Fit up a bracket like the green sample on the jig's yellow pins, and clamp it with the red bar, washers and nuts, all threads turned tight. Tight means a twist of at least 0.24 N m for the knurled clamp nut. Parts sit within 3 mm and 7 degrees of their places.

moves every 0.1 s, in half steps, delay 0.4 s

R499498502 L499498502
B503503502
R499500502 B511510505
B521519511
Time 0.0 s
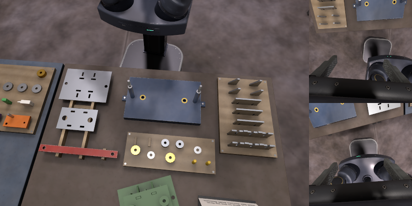C567 R479609406500600500403500524110e437568470 L548609387500600500403500525110e539568463

B530527516
B538534519
B543539522
B546542524
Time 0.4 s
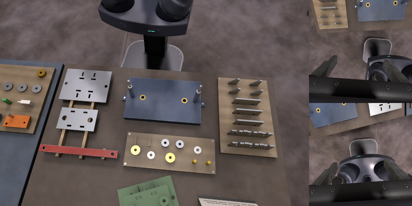C567 R481608403500600500403500523110e438568467 L550609385500600500403500524110e541568461

B545542524
B541538521
B537533519
B528525515
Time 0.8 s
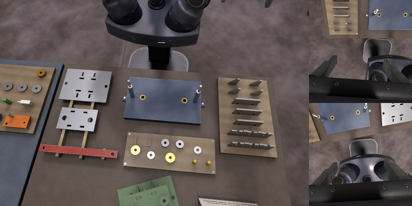C567 R497609383500600500402500517110e449568446 L567609368500600500402500518110e552568446

B518517510
B508508504
hold
hold
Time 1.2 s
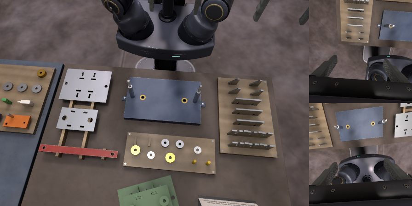C567 R515609363499600501401499511110e463568422 L585609353500600500401500512110e566568429

hold
hold
hold
hold
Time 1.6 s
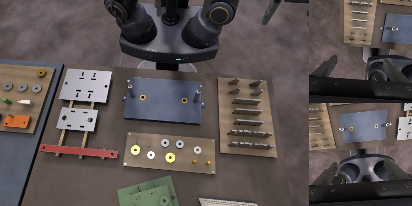C567 R518609360500600500401500510110e467568417 L588609351500600500401500511110e569568425

hold
R481510500500504500460 L489512488500506500460
R461522496500508500460 L478528472500512500460
R438536490501512498460 L466546455500520500460
R426542488501514498460 L459556446500524500500
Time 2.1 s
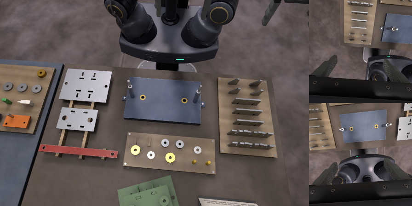C567 R518609359500600500401500510110e467568416 L588609350500600500401500511110e570568424

R435538491500512500460 L463550452500520500460e609520456
R455524496500508500461 L476530469497514501460e640540453
R467518498500506500500 L483522475497512501460e649558437
R467518498500506500500 L481524475497512501470e604552433
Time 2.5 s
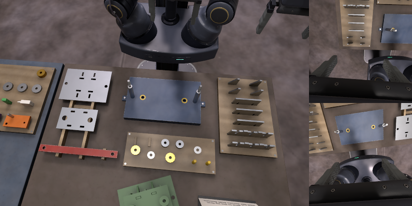C567 R511613358500600501401500516093e462568418 L584615345500600501402500519104e575568421

R465520497500506500500 L479526474500510500500
R451526495500508500500 L473532468500514500500
R432538490500512500500 L462548450498522499500
R414550487502516501500 L452566434498528499500
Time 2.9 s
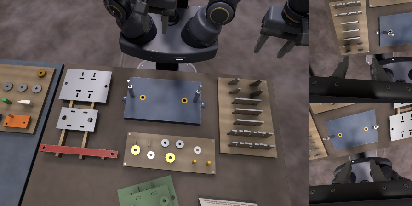C567 R500620357501600501403500522040e455568420 L579623337500600501405500531046e603576410

R408554487502518501500 L449570431500530500500
R407554488500518500500 L448568433499530502500e500558397
R405556488500518500500 L448570433497530501500e490560402
R405556488500518500500 L449570431498530499500e480558407
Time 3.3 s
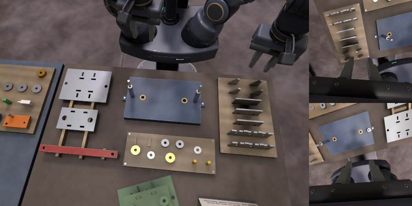C567 R489626355501600501404500529040e450569422 L573631328500600500409500542030e612584395

R409554487500516500500 L451568431498530499500e471556415
R408554487500516500500 L450570429499530502500
R406554486500518500500 L452570429499530502500
R408554487500518500500 L453568432498530499500
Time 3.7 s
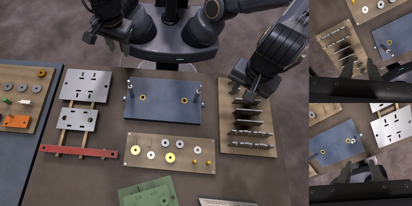C567 R469639351501600502409500541040e444570424 L562647313500600501421500561030e612597372

R408556487500518500500 L451570431498530499500
R409554487500516500500 L453566432497530501500
R409552487500518500500 L456564435497528501500e440562447
R409552487500518500500 L460556441497524501500
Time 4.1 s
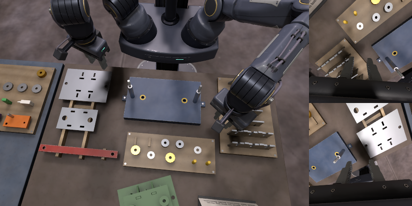C567 R450650348502600502415501552040e444570422 L551662298500600501436499577030e604609354

R408554487500518500500 L467548451497522501500
R410552485500516500500e501524418 L478534463497516501500
R414550487502516501500e493530420 L487522475500510500500
R426544488499514502500e484532434 L492512487500506500500
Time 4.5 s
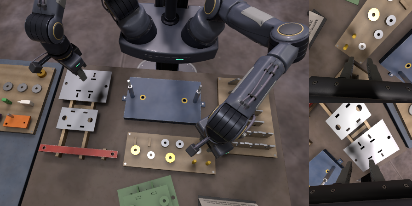C567 R430663345503600503422501563040e446571412 L540677283501600501454500589030e591621342

R439536493499512502500 L497504497
R453528495500510500500
R468518496500506500500 L504498501
R484510499
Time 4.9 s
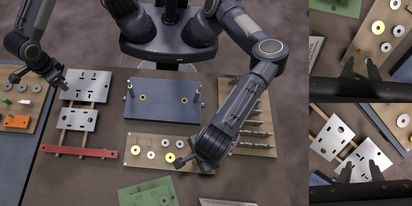C567 R410674342504600504431500572040e446576396 L534686275500600501466499594030e581629337

R494502500
hold
hold
hold
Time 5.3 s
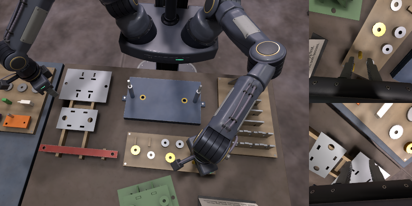C567 R399681340505600504436500577040e442581388 L533686274500600500467500594030e581629336

hold
hold
R503496503 L501496503
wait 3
L503512503
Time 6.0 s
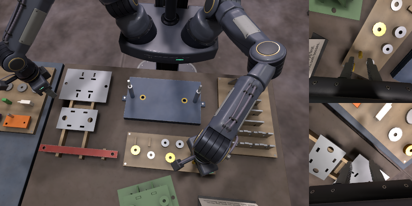C567 R399682340504600503436500577040e442582387 L533686274500600500467500594030e581629336

L503526503
L503538503
L504538501
L503532503
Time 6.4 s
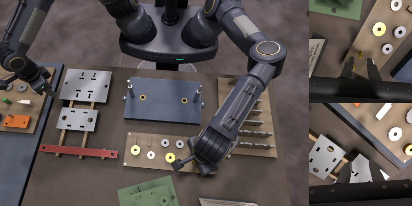C567 R399681340504600503436500577040e442581388 L534686274500600500467500594030e581629336

L501524503
L501514503
hold
hold
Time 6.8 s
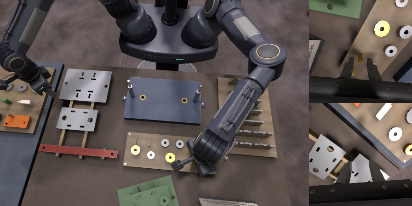C567 R399681340504600503436500577040e442581387 L534694274500600500467500594030e582632336

L499496502499500502470
hold
L502498501
hold
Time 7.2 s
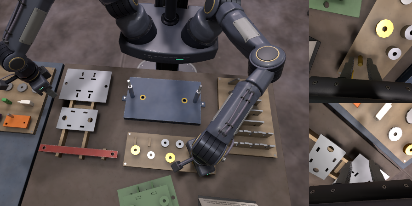C567 R399681340504600503436500577040e442581387 L534697274500600500467500594030e583633336

hold
hold
hold
hold
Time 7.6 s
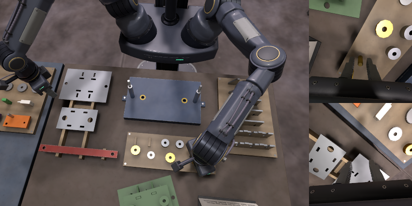C567 R399681340504600503436500577040e442581387 L534697274500600500467500594021e583633336

L501478503
L501458504e499488504
L499448508
L499454516
L497460541
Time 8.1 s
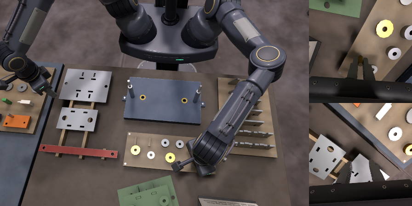C567 R399681340504600503436500577040e442581387 L534696274500600500467500594011e583633336

L495470572
L494478595e555468526
L492486607e551468529
L490492613e548468533
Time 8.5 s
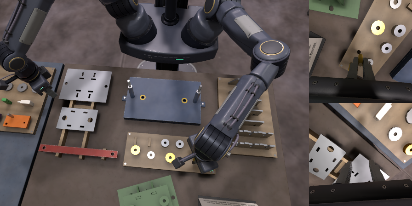C567 R399681340504600504436500577040e442581387 L534686278500600500467500594011e585627338

L493494611e539472530
L491494611e532472530
L490494615e526470530
R501498503 L492498607e519474525
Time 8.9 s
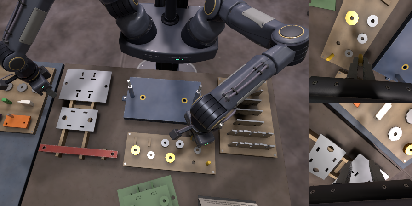C567 R399681340504600504436500577040e442581387 L532683297500600499467501594011e594621343

L493504599e514478521
L494512582e508486513
L495520561e503498503
L497522535
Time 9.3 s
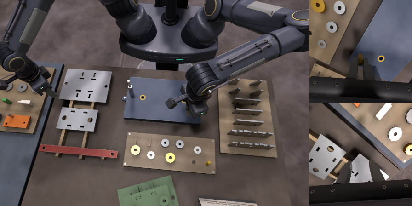C567 R399681340504600504436500577040e442582387 L530682320500600499467501594011e602614350

L499520515
L501512504500500500500
hold
hold
